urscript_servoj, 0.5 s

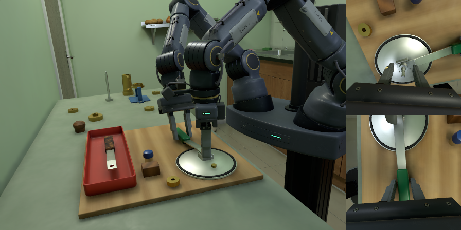R joints 2 40 21 100 -24 39 -45, 488 -50 29, 8 33 -94, 97 -25 0, 34. L joints -47 56 -54 84 26 61 137, 527 107 53, 0 0 -100, -60 -80 0, 44. Torso joints 477. Base. Camera 908 566 332, -51 -80 -30, -83 55 -6
servoj([0.0326, 0.7017, 0.3578, 1.7447, -0.4167, 0.6878, -0.7820]) # right
rq_move(176) # right
servoj([-0.8127, 0.9691, -0.9512, 1.4667, 0.4470, 1.0658, 2.3835]) # left
rq_move(152) # left
set_torso([0.477])
set_base([0.000, 0.000, 0.0000])

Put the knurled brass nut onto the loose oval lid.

servoj([0.0326, 0.7026, 0.3578, 1.7434, -0.4166, 0.6886, -0.7823]) # right
servoj([-0.8064, 0.9363, -0.9941, 1.3218, 0.4163, 1.2333, 2.4556]) # left
